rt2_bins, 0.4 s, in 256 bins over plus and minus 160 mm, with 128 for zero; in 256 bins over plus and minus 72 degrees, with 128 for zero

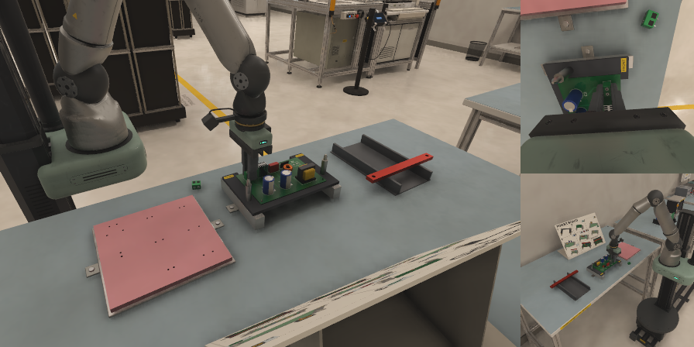R 317 -336 59, 0 0 -100, 0 100 0, 13. Base. Camera 31 -851 460, 43 70 -56, 86 -51 2

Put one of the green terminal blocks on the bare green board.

0 128 128 128 128 128 128 197 128 128 128
